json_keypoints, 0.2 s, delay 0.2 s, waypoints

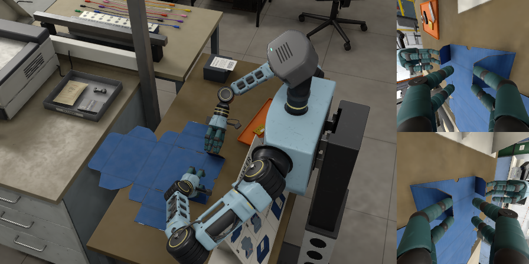R 374 -125 91, -3 79 -62, -2 62 79, 31, tips 18 -24 132, 19 23 131, -19 23 131, -19 -24 131. L 368 40 90, 3 -79 -62, -2 62 -79, 30, tips 18 24 131, 19 -23 131, -19 -23 131, -19 23 131. Base. Camera -106 1017 1491, 29 -62 -72, -92 -39 -4
{"right": {"points": [377.3, -219.8, 164.7, 374.0, -141.1, 70.7, 373.1, -109.7, 110.7], "thumb": [18.4, -23.9, 131.8], "index": [18.6, 23.2, 131.3], "middle": [-18.6, 23.1, 130.9], "ring": [-18.6, -23.9, 131.4]}, "left": {"points": [364.2, 133.9, 164.4, 367.2, 55.1, 70.4, 368.2, 24.0, 110.2], "thumb": [18.3, 24.1, 131.3], "index": [18.6, -22.6, 131.2], "middle": [-18.6, -22.6, 131.0], "ring": [-18.6, 22.8, 131.2]}, "base": [0.0, 0.0, 0.000]}

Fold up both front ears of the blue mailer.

{"right": {"points": [374.0, -188.4, 129.6, 371.9, -111.1, 33.7, 370.4, -76.7, 77.8], "thumb": [18.3, -27.9, 131.3], "index": [18.6, 23.1, 131.2], "middle": [-18.6, 22.7, 131.2], "ring": [-18.6, -24.0, 131.4]}, "left": {"points": [366.0, 102.2, 129.5, 369.5, 23.6, 35.5, 370.8, -7.6, 75.1], "thumb": [18.2, 23.9, 131.2], "index": [18.6, -22.7, 131.2], "middle": [-18.6, -22.6, 131.5], "ring": [-18.6, 29.5, 131.6]}, "base": [0.3, 0.3, 0.000]}
